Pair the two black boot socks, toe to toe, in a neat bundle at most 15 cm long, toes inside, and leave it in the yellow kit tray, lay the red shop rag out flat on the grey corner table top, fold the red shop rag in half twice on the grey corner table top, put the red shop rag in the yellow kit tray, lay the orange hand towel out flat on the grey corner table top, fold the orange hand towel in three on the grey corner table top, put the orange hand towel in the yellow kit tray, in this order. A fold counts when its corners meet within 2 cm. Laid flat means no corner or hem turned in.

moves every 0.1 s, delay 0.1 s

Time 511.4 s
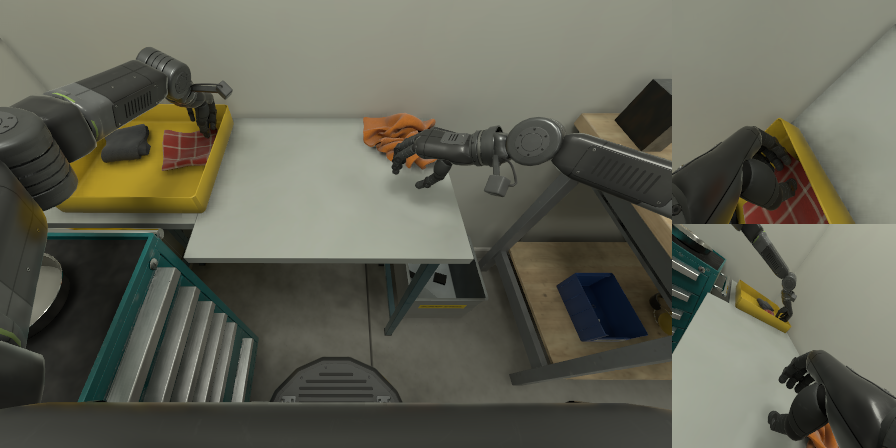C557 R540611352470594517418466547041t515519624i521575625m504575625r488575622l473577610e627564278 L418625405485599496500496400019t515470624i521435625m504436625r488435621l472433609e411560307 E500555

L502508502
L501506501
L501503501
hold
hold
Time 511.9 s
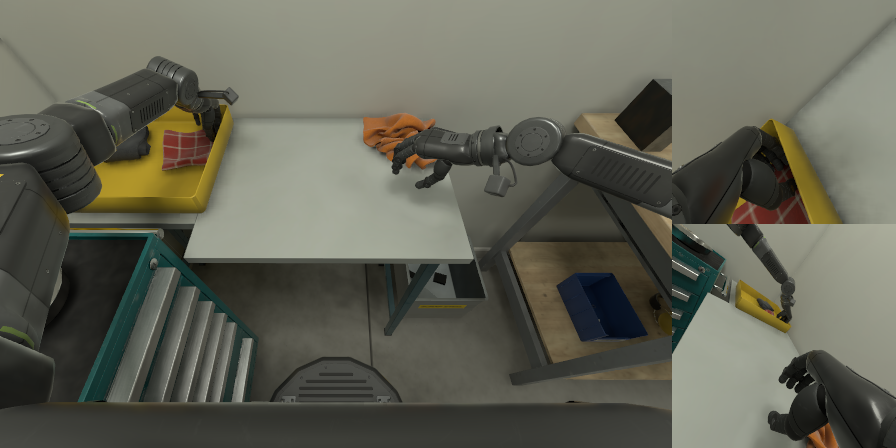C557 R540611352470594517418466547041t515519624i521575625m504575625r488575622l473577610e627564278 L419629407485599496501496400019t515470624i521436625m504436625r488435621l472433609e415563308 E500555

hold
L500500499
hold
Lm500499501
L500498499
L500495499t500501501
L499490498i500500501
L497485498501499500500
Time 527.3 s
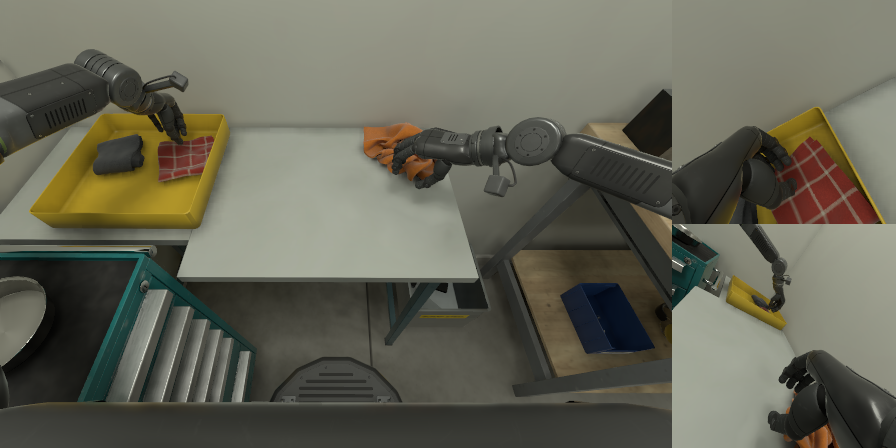C557 R540611352470594517418466547041t515519624i521574625m504575625r488575622l473577610e627564278 L407619391503600496518495402018t515470624i521437625m504437625r488436621l473434609e391553294 E500555

L519517499497506498500e510511509
L508515500e507509506
L503512501e506507505
L500509502
L500507503
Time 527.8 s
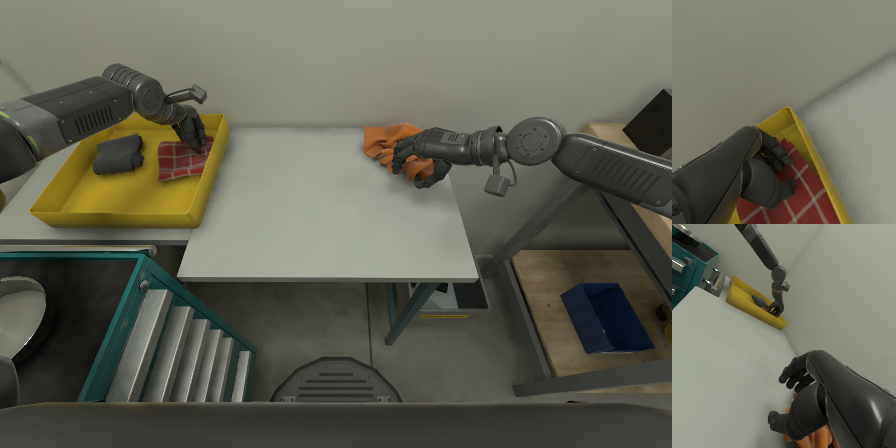C557 R540611352470594517418466547041t515519624i521575625m504575625r488575622l473577610e627564278 L414627392504600492510491401018t515470624i521437625m504437625r488436621l473434609e395557297 E500555

L500504505
L500501507
L499499509
L499499509
L500499509
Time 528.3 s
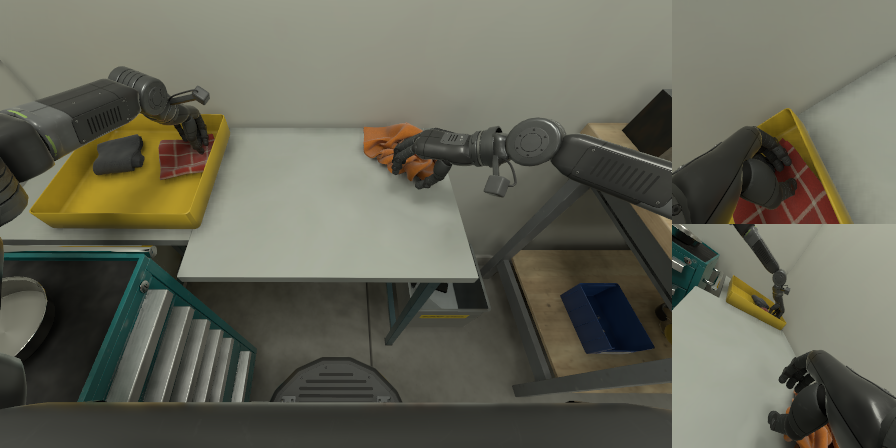C557 R540611352470594517418466547041t515519624i521574625m504575625r488575622l473577610e627564278 L414628395505600492510491401018t515470624i521437625m504437625r488436621l473434609e398559299 E500555

L499499509
L499499508
L499499507i500499501
L499499505
hold
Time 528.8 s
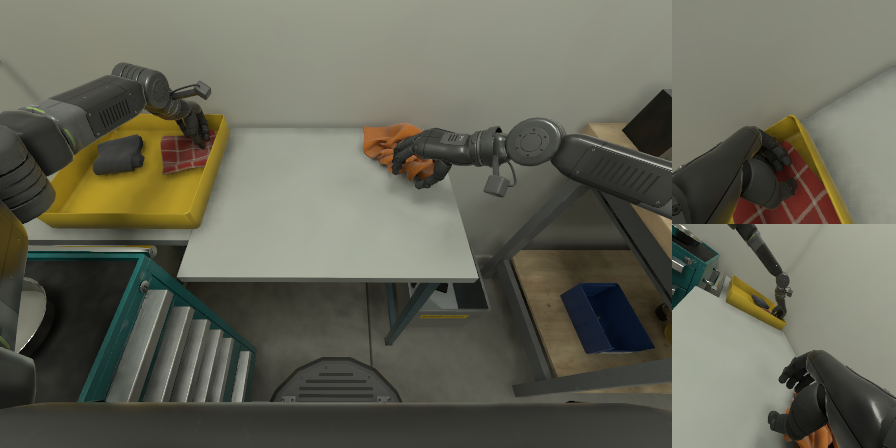C557 R540611352470594517418466547041t515519624i521575625m504575625r488575622l473577610e627564278 L414628400505600492510491401017t515470624i521437625m504437625r488436621l473434609e403561303 E500555

L500498500
L500496499
L500491499i500498500
L499486498500499500500
L496482497502495501500i500500499
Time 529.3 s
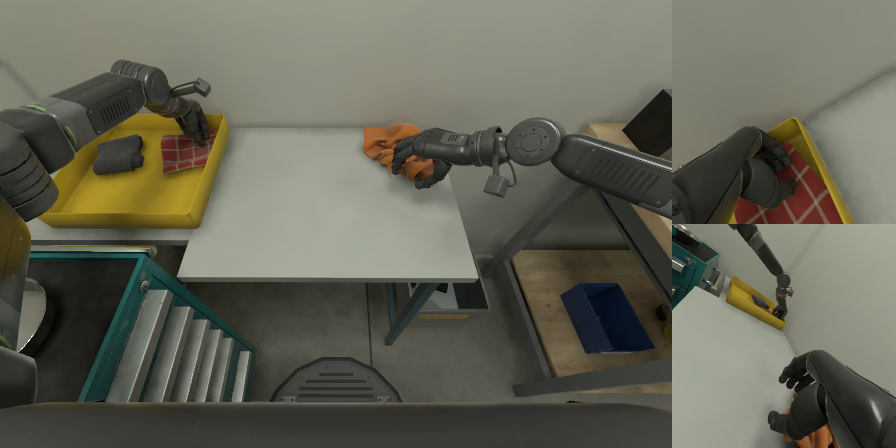C557 R540611352470594517418466547041t515519624i521575625m504575625r488575622l473577610e627564278 L413627400504600492510491401018t515470624i521436626m504437625r488436621l473434609e404561303 E500555

L492481495505491502500i500501500
L487482494508486504500i500501500
L485482493509484504500e482482487
L484483493510482505500
L484484493510482505500
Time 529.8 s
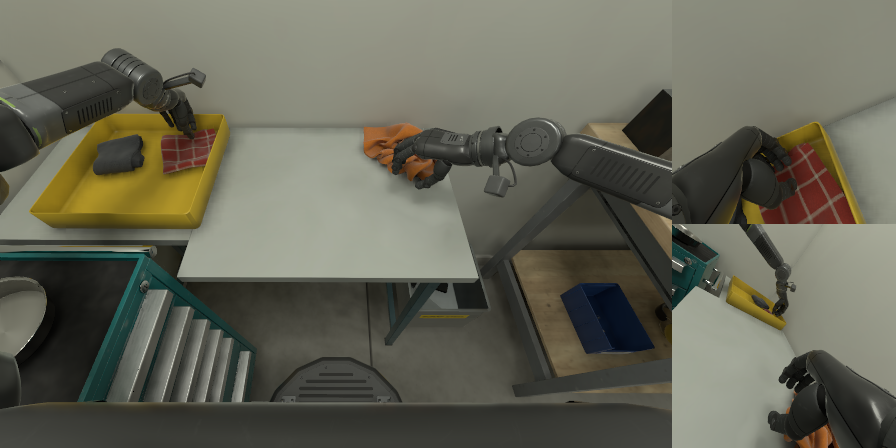C557 R540611352470594517418466547041t515519624i521574625m504575625r488575622l473577610e627564278 L408619398500600502529502404018t515470624i521437626m504437625r488436621l473434609e397554299 E500555

L487487494508485504500
L490489495506489502500
L495493498503494501500
hold
L500499499
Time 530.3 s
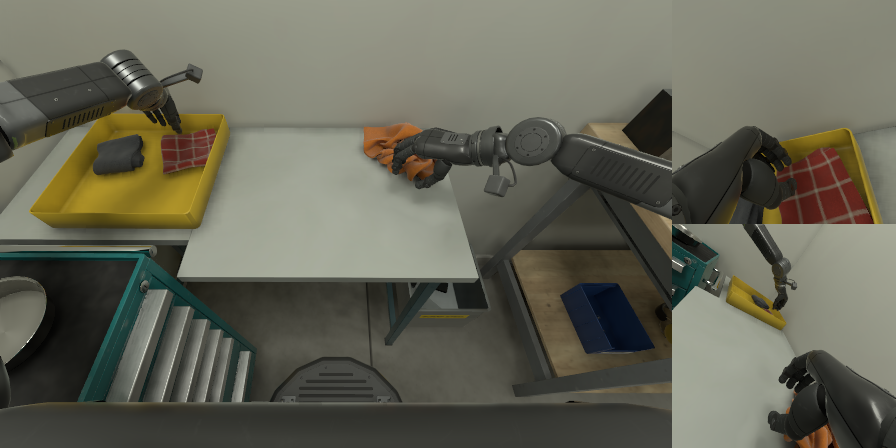C557 R540611352470594517418466547041t515519624i521575625m504575625r488575622l473577610e627564278 L403614397494599512546514412018t515470624i521437626m504437625r488436621l473434609e393550296 E500555

hold
hold
R506499494501503501500 L503501501502503501500t500496500i500506500m500505500r500505500l500505500
R513499490502507502500 L507503503504507501500
R523500484503511503500 L513506506506513501500t500496500i500506500m500505500r500505500l500506500
R529500480504514504500 L516506508508517502500t500496500i500506500m500505500r500505500l500506500
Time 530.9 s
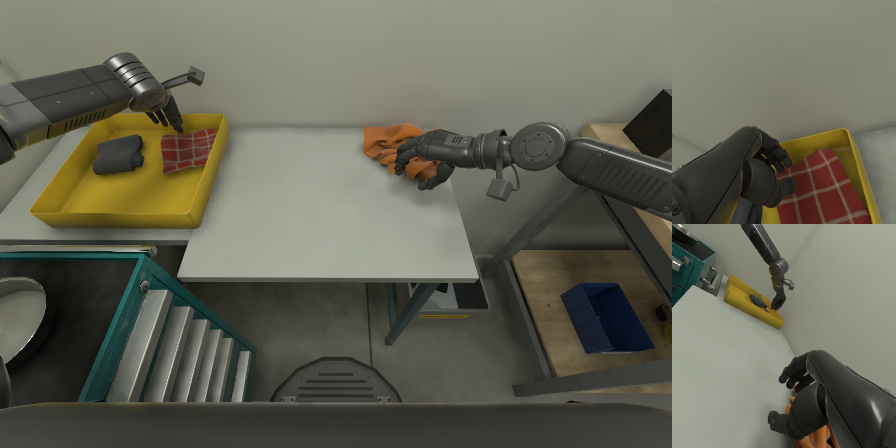C557 R542611351470594519421465549041t515519624i521575625m504575625r488575622l473577610e629563275 L404615398493599514543516411011t515467624i521441626m504440626r488440622l472438609e393551295 E500555

R532500478504516505500 L517508509510519502500t500496500i500506500m500505500r500505500l500506500
R532499477505517505500 L517509510510519502500t500496500i500506500m500506500r500505500l500506500
R529499479504515505500 L516508509509517502500t500496500m500505499r500505500e501507500
R526500481504514504500 L515507509508516502500t500496500
R523500483503512504500 L512508508507514501500t500495500m500501500
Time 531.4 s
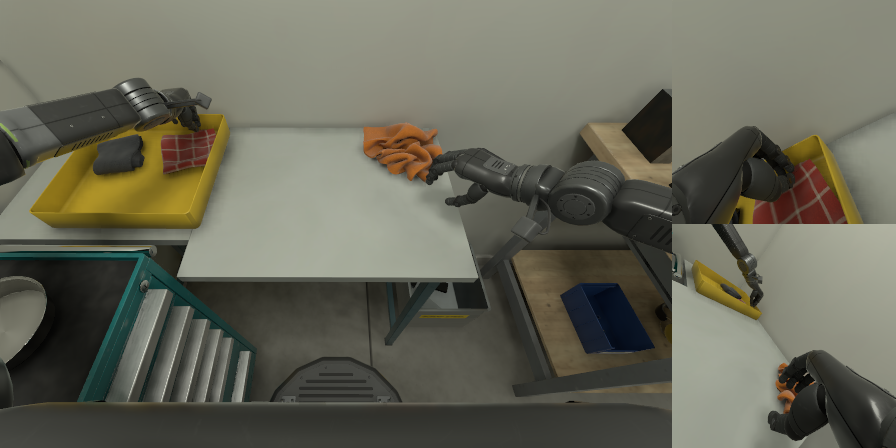C557 R556611342470589533438455564041t515519624i521575625m504575625r488575622l473577610e637559256 L412619403496595530515530406000t515461624i521448626m504448625r488447622l472446610e392556295 E500555

R520500485503511503500 L509510506506511501500t500496499i500503499m500501500
R514499489502507502500 L505510504504506501500t501488496i499508497m500503499
L503511502502503500500t502483493i499511496m500505498
L501511502t503477489i499514494m501506497
L500512502t503479490i499513494
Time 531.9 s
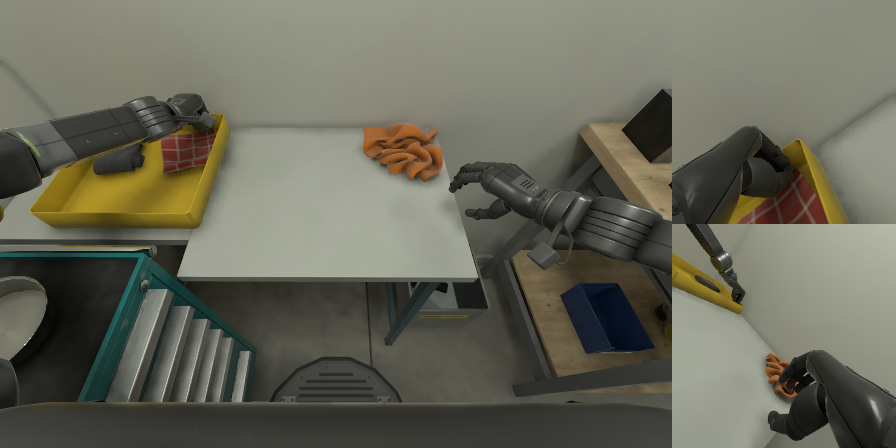C557 R565611337471587541450450571041t515519624i521575625m504575625r488575622l473577610e640558244 L416623407500593537500537407000t515457624i521449626m504451625r488449622l472447609e394560296 E500555

L500510502t502485494i498510496m501503499
L499506501t503477488i495514493m500506496
L500503500i496516493m500507497r500502500l500501500
Li495518492r500504500l500504500
L500498499t503482491i494514494m501507497
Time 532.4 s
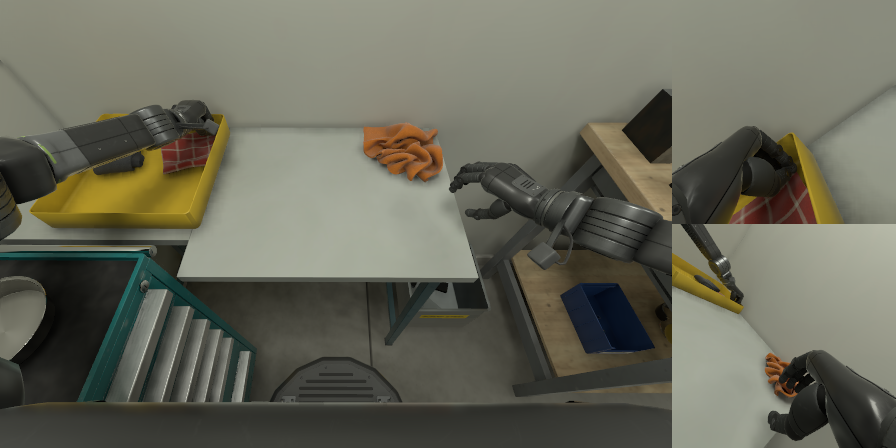C557 R565611337471587541450450571041t515519624i521575625m504575625r488575622l473577610e640558244 L416628408500593537500537407000t515450621i525453625m504451624r488450622l472447609e395563297 E500555

L500497499i497516492
L500491498
L499484498t504481490
L498475493499500500500
L495469486497500500500
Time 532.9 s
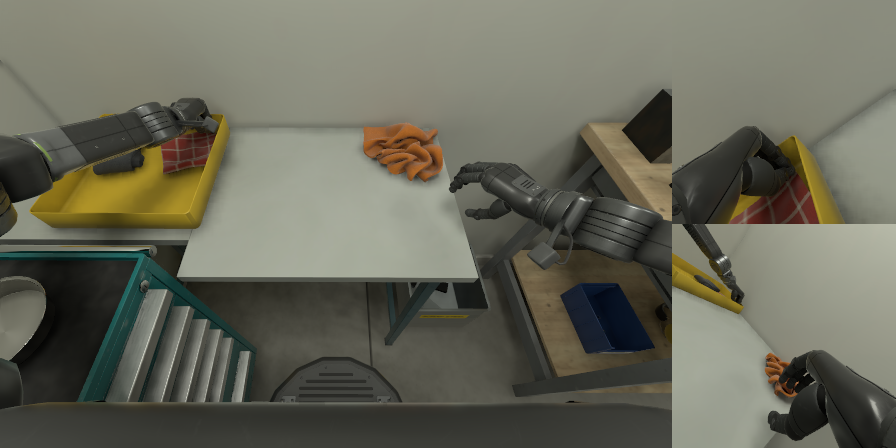C557 R565611337471587541450450571041t515519624i521575625m504575625r488575622l473577610e640558244 L416625407500593537500537407000t513451621i521453624m504451625r488453622l472451609e395562297 E500555

L493463477496500500500e480466484
L490460469494500500500t504484492i498510495m500506497r500496500l500496500
L495462464493501500500
L505468464493504500500
L521478465494508501500t506483491i500511494m501507496
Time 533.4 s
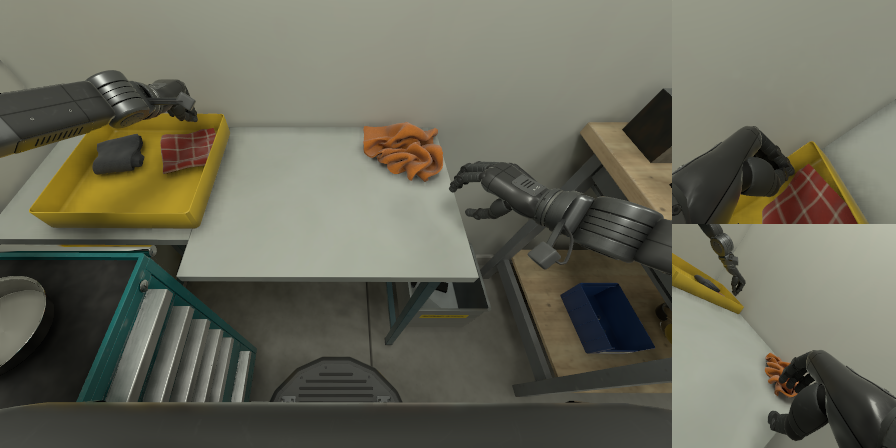C557 R565611337471587541450450571041t515519624i521575625m504575625r488575622l473577610e640558244 L414609397500595531500531405000t512451621i520452624m503450625r488450621l472448609e386547288 E500555

L537487467496512501500i500512494
L548494468497515501500t506482490m502507496
L553497469497516500500t504483491i497510495e499492497
L553497469497516501500e503491502
L553497469497516501500e505492505
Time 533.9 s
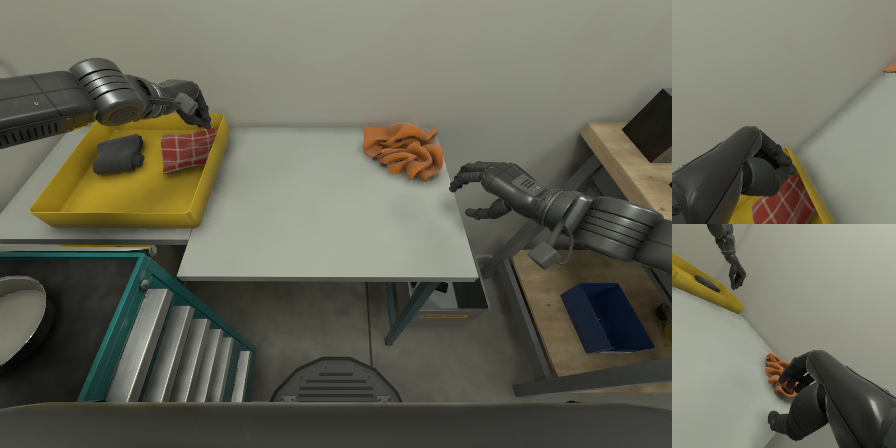C557 R565611337471587541450450571041t515519624i521575625m504575625r488575622l473577610e640558245 L430603381504597525481525405000t515449620i524454624m504450625r488449622l472447609e381542283 E500555

L552498469497515501500i495508496e506493506
L552497469497515500500
L552498469497516500500t503485492
L552496469497516500500i495509496
L546497472497514501500
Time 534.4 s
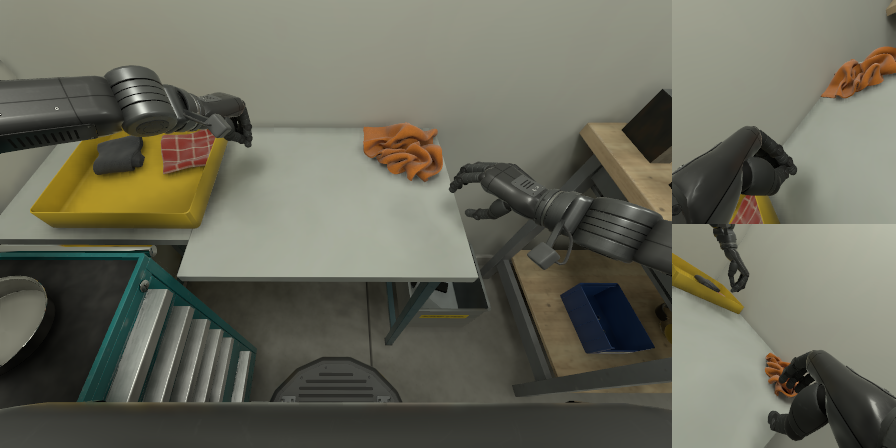C557 R565611337471587541450450571041t515519624i521575625m504575625r488575622l473577610e640558245 L458602365508598518455520413000t515448620i524454624m504450625r488449622l472447609e385539287 E500555

L537497478498511501500e512491511
L524498485498507500500i497512494
L512499492499504499500t504485492
hold
hold
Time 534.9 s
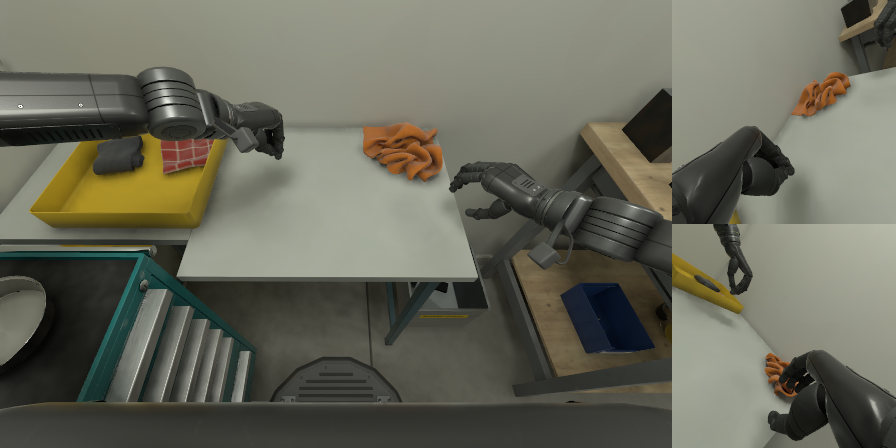C557 R565611337471587541450450571041t515519624i521575625m504575625r488575622l473577610e639558245 L472601357510599514444517419000t513448620i520453624m504449625r488449622l472447609e389536290 E500555

L498499500
R499499500500501500500t500503500i500498500m500498500r500496500l500499500
R499500504501503499500t500505500i500493500m500495500r500494500l500493500
R497501510503505499500t500505500i500496500r500494500l500491500
R495503519506510498500t500505500i500496500m500495500r500495500l500496500e496526510
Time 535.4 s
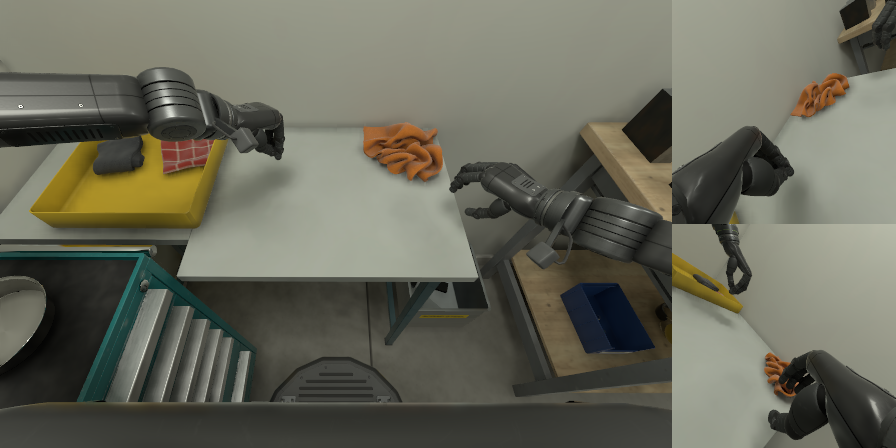C557 R565611338472587541451450571036t515521625i521572625m504573625r488571622l472575610e639559245 L472601357510598514443517420000t512449621i519453624m503448625r488449622l472447609e389536290 E500555

R494504527508514498500t500505500i500496500m500495500l500497500
R493505533510518498500t500504500
R493504536511519498500t501506499m500499500
R492505536511519497500t500501500m500499500
R493507535511518497500t500506499i500498500m500499500
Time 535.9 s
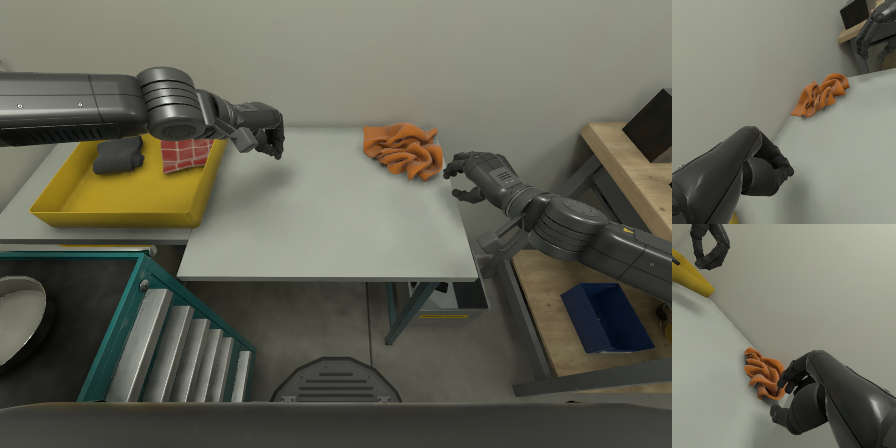C557 R563613351485581557466442574023t515528624i521566625m504566625r488566622l472568610e635576252 L472601357510598514443517419000t512449621i519453624m503448625r488449622l472447609e389536290 E500555

R493511531509516497500t501512497i500494499m500496499
R494517525507512498500t500499500i500500501m500500501
R495523517504507498500i500502500m500501500
R497527510502503499500
R498523505i500501500e490512501
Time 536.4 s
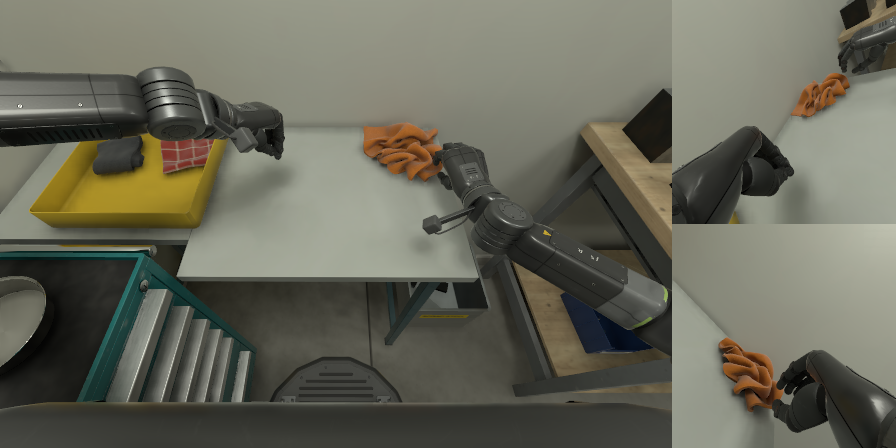C557 R561621365503573568481434572020t515531624i521565625m504565625r488566622l472568610e621598260 L472601357510598514443517419000t512449621i519453624m503448625r488449622l472447609e389536290 E500555

R499516502
R499507501
hold
hold
hold
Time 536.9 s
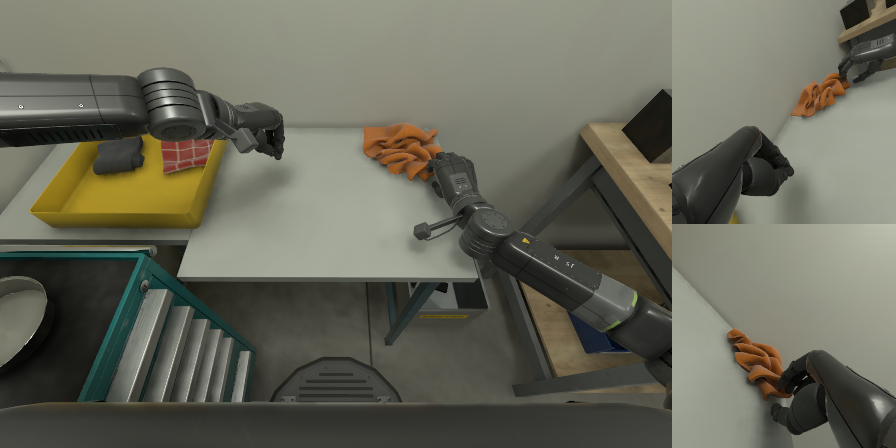C557 R560627367503573568481433572022t515529624i521565625m504566625r488566622l472568610e619600261 L472601357510598514443517419000t512449621i519453624m503448625r488449622l472447609e389536290 E500555

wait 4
R500499503
R498499507
R496500512
R495500515
R496500514
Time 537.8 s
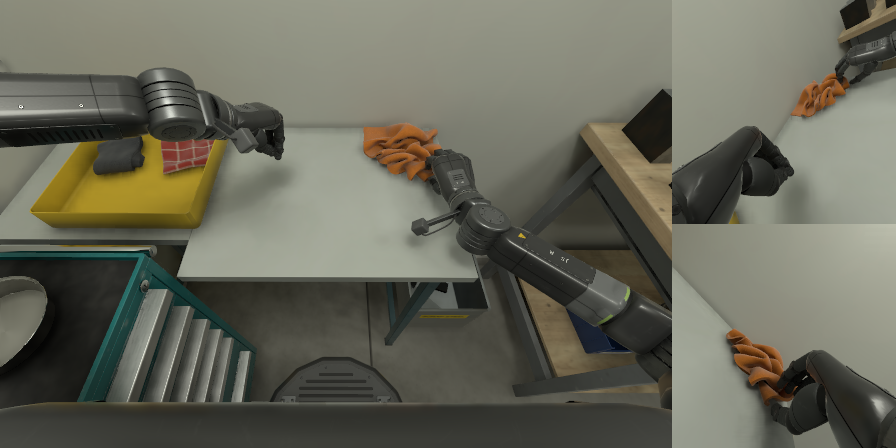C557 R559628371503573568481433572022t515529624i521565625m504566625r488566622l472568610e617601264 L472601357510598514443517419000t512449621i519453624m503448625r488449622l472447609e389536290 E500555

R497500510
R498500505
hold
hold
Rt500499500
hold
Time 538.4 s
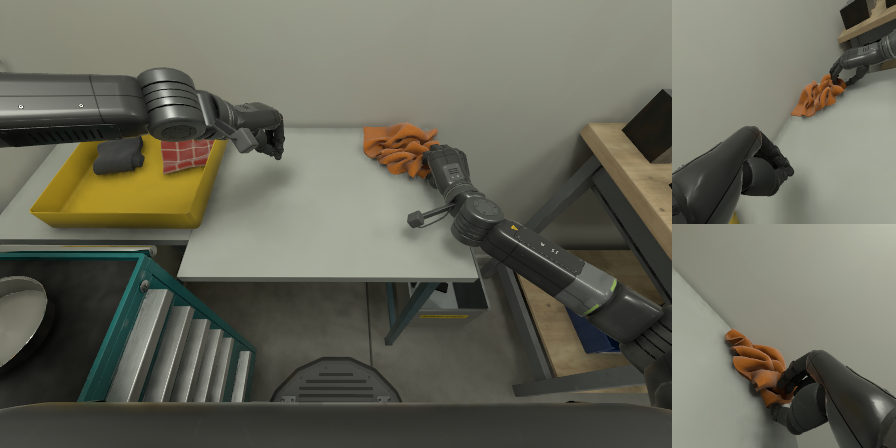C557 R558628374503573568481433572022t515529624i521565625m504566625r488566622l472568610e615602266 L472601357510598514443517419000t512449621i519453624m503448625r488449622l472447609e389536290 E500555

hold
R500500498t500501500i500497500m500498500r500496500l500496500
R500501497t500503500i500495500m500496500r500494500l500494500
R500501497i500495500r500494500l500494500
R501501497t500503501i500494500m500496501r500494499l500494500
R501501497t500502501i500494500m500496501r500494499l500494500
R501501496t500503501i500494500m500495500r500494500l500494500
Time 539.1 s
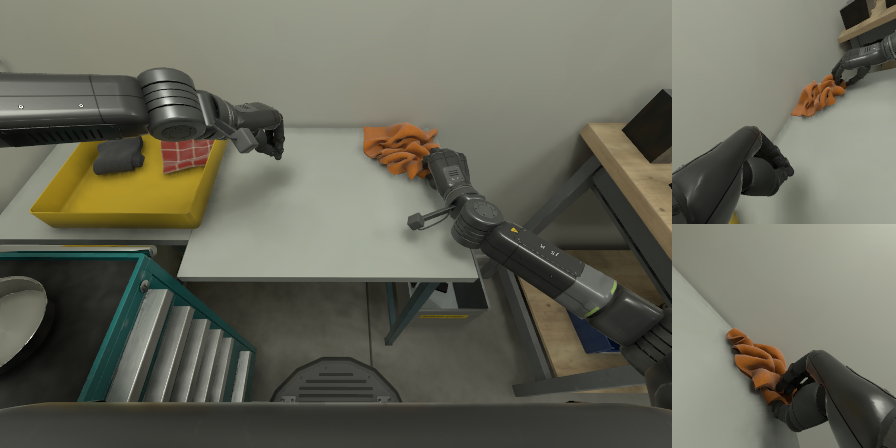C557 R559629373503573568481433572010t515534624i521558626m504560626r488557621l472559610e616603265 L472601357510598514443517419000t512449621i519453624m503448625r488449622l472447609e389536290 E500555

R501502496t500504500i500494499m500494499l500494499
Rt500504500i500494499m500494499r500495500l500494499
R500501498t500504500i500494499m500495500r500494500l501494500
Rt500504500m500495500
Rt499500500i500498499m500495500r500496500
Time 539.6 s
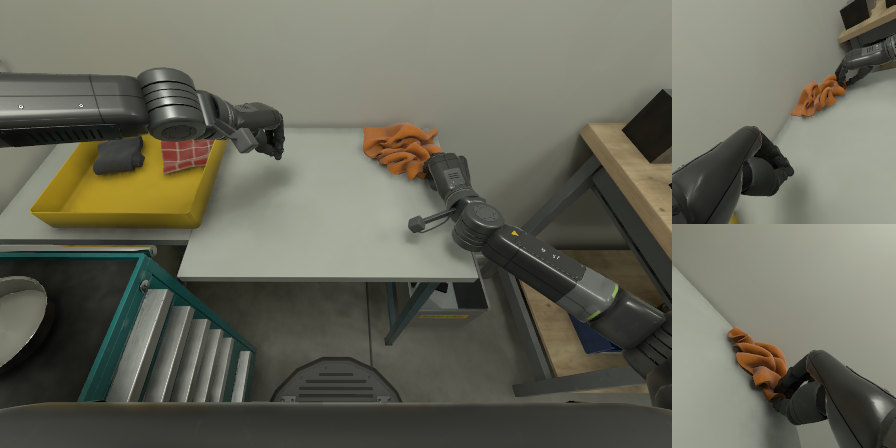C557 R559629372503573569481433572000t515538625i521554626m504554626r488550622l472551609e616603264 L472601357510598514443517419000t512449621i519453624m503448625r488449622l472447609e389536290 E500555

Rm500494499
Rt500505499i499495499m500498499
Rt501511497i499492498m501497498
Rt501516494i499489496m501496497
Rt501518494i499488496
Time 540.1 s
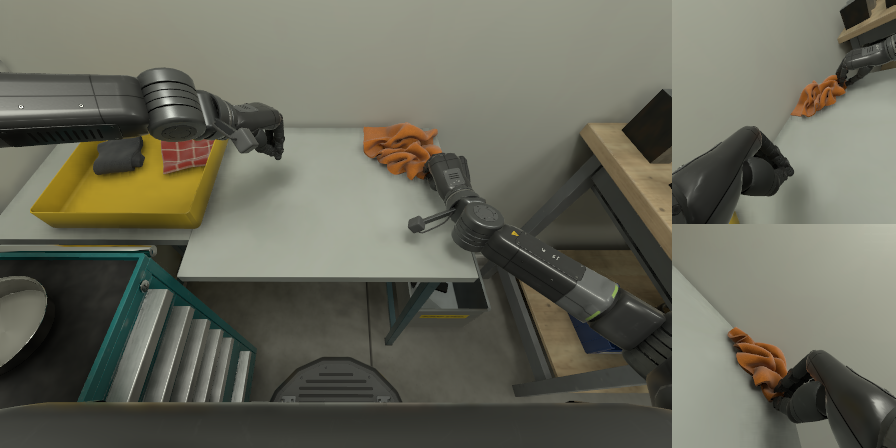C557 R559629372503573569481433572000t515539625i521554627m504552626r488547622l473549610e616603264 L472601357510598514443517419000t512449621i519453624m503448625r488449622l472447609e389536290 E500555

R500499499
R500495499 L499498500498500498500t505493496i501504498m501502498r500495500l500496500
R499488498 L498497500496499496500t504512502i501489501m500490501r500487501l498489500
R498477497m500494498 L496494501493498492500t504522504i501482502m500486501r500482501l499485500
R496467496499499500500t501513496i499491497m500495498e510483508 L495492500490498489500t503525505i501480502m500487501r500488500l501486500
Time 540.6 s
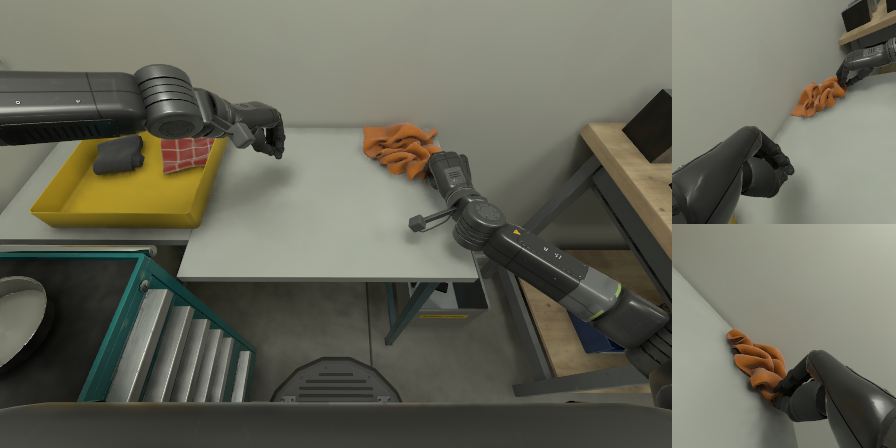C557 R559627372503573568481433572000t515540625i521553626m504552626r488547622l473549610e616602264 L472601357513599511445516418000t513448619i521451623m503446624r488441622l471440610e389536290 E500555

R492459496497498502500t500509497i499493497m500496498e512476513 L493491501487498486500t503527506i500482503m500491501r500493499
R487454495494496503500t500510497 L493491501486498485500i500491501m501494500r500497499l501496500
R481450494490493505500 L492491502486497484500i500496500
R476448493487491505500 L493491501486497484500
R474446493485490506500i500493498 L493491501486497484500m500499500
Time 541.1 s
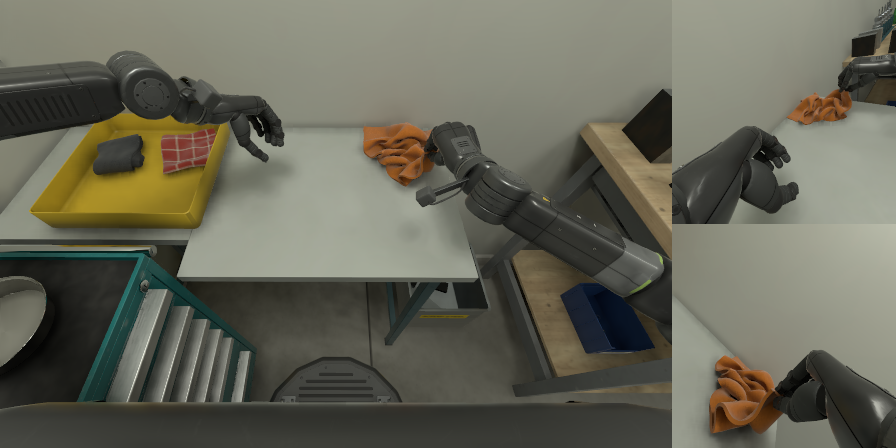C557 R553608369496579561479439577000t515539625i521552626m504551626r488547622l473549610e621591270 L469597357536593492451511413029t515475624i521431626m504431625r488430621l472429610e385539287 E500555

R472446492485489507500t501513496i499492497m500496498 L494491501486498484500
R473446492485489507500t501515495 L493491500486498485500
R472446492485489507500t501513496i499492497e492467529 L494492500487498485500
R473446492484490507500t501514495i499490496e490466529 L495493500489498487500
R473447492484490507500t501515495m501495498 L496494500491498490500
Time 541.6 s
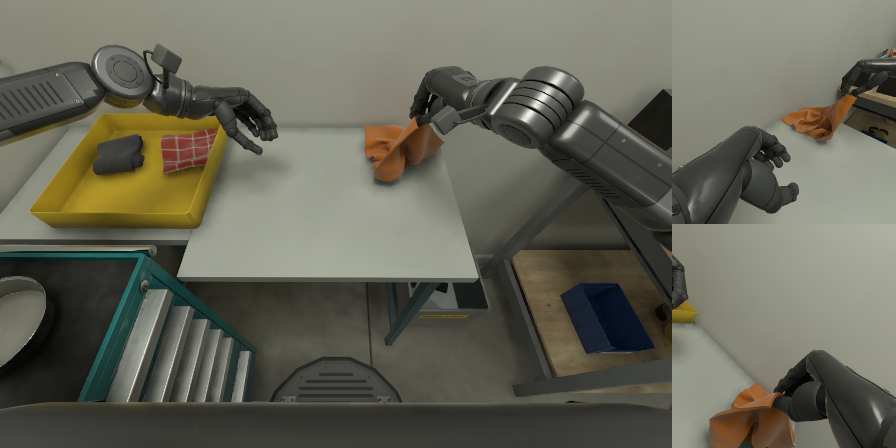C557 R539583365479590538470457585000t515540625i521553626m503551626r488547622l473549610e621575283 L467593357558577474456503410030t515476624i521430626m504431625r488430621l472429610e383548285 E500555

R473447492485490507500t501516494i499489496 L497496499495499494500
R473446493487490506500t501514495 L499498499498499497500
R474445493488491506500t501510497i500491497m501496498
R475445493489492505500t500509497i499492497
R477445493490493505500
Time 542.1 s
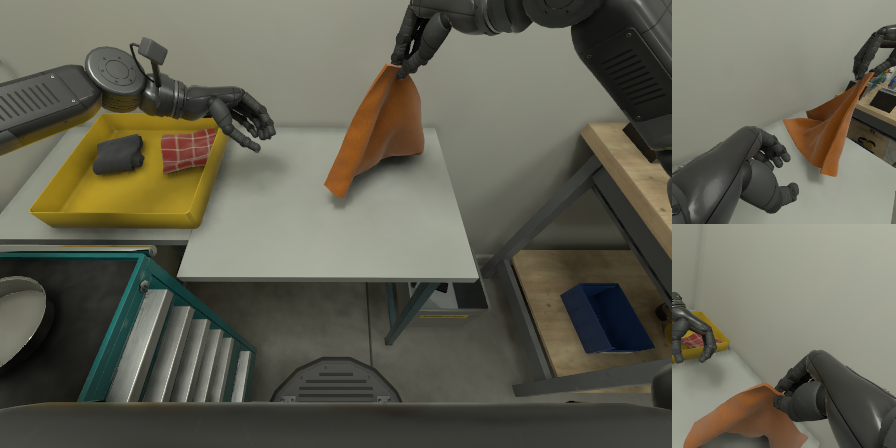C557 R526558361465593513460473588000t516540625i522553626m504551626r488547622l473549610e612561296 L467592357564571470458500409030t515476624i521430626m504431625r488430621l472429610e383551285 E500555

R477445494491494505500
R478447494491494504500
R478451494491494504500
R483464495493495503500m500497499
R487480496495496503500
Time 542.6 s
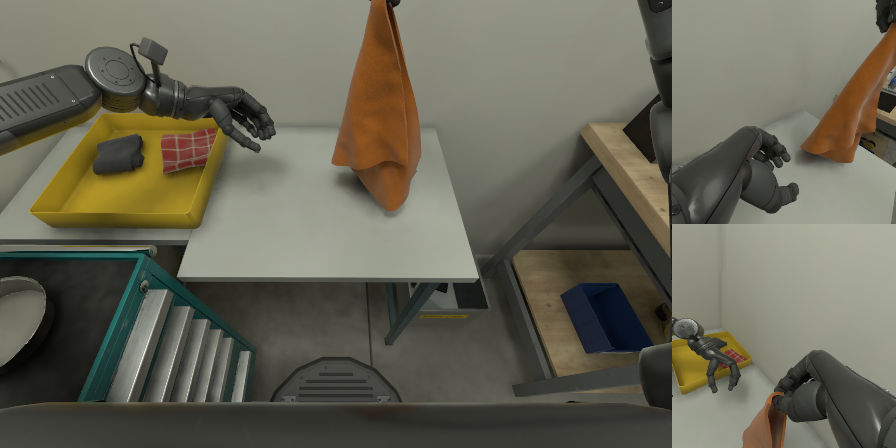C557 R515534358459591494452484586000t515540625i521554626m504551626r488547622l473549610e598547306 L467592357564571470458500409030t515476624i521430626m504431625r488430621l472429610e383551284 E500555

R494499497
R498511498499499501500e503506499
R502514499
R502511499
R501506499
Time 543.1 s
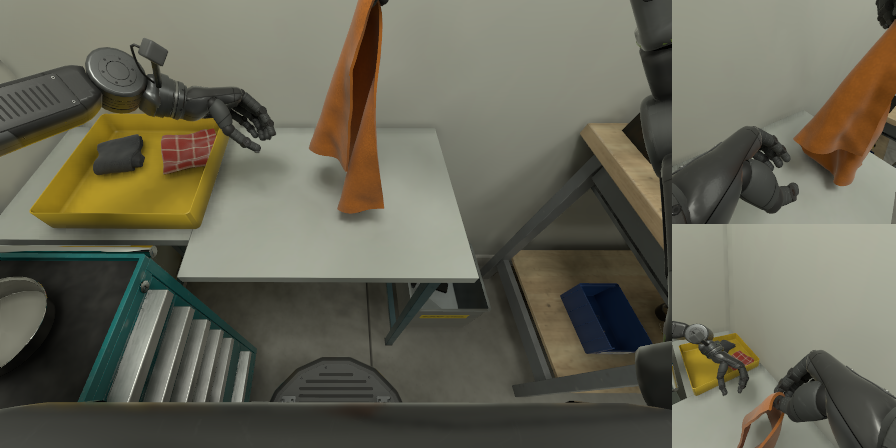C557 R512535357457590490450486586000t515540625i521554626m504551626r488547622l473549610e595546308 L467592357564571470458501409030t515476624i521430626m504431625r488430621l472429610e383551284 E500555

hold
hold
hold
hold
hold
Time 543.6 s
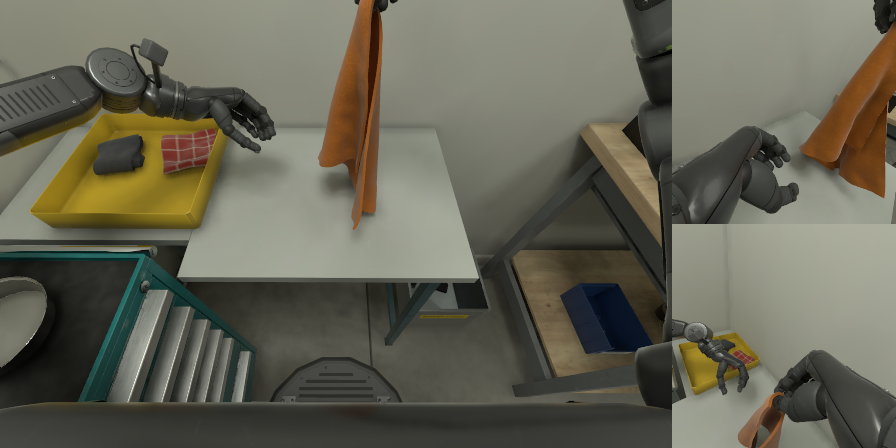C557 R512536357457590490450486586000t515540625i521554626m504551626r488547622l473549610e596547308 L467592357564571470458500409030t515476624i521430626m504431625r488430621l472429610e383551284 E500555

hold
R502499498
hold
hold
hold
